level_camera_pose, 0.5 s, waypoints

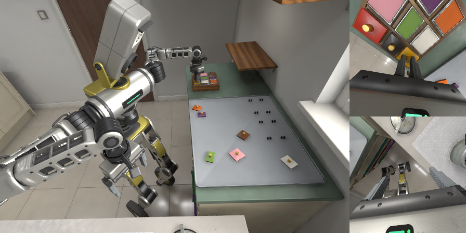R -183 511 287, 0 100 0, -57 0 -82, 110. L 102 680 1114, 1 100 0, 47 0 -88, 13. Base. Camera 753, -6 67 74, 100 8 0
R454628322500600500443500418110 L526670529501600500547500412013 B500500500

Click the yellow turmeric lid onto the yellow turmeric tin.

R455628322500600500443500418110 L526670528501600500547499412028
